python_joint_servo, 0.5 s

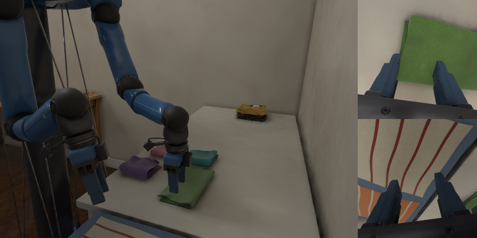R joints 14 0 119 5 -101 -47, 470 -288 942, 30 2 -95, -55 82 -15, 50. L joints -30 35 55 -5 -93 35, 559 -42 864, 0 11 -99, -9 99 11, 49. Torso joints 736. Base. Camera 866 -692 1287, -41 87 -28, 90 43 2
right.servo_j([0.236, -0.006, 2.071, 0.096, -1.770, -0.812])
right.gripper.move(0.050)
left.servo_j([-0.531, 0.613, 0.954, -0.089, -1.623, 0.620])
left.gripper.move(0.049)
torso.move(0.736)
base.move(0.000, 0.000, 0.000)

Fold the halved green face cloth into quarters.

right.servo_j([0.248, 0.001, 2.064, 0.098, -1.780, -0.798])
left.servo_j([-0.539, 0.644, 0.891, -0.094, -1.605, 0.576])
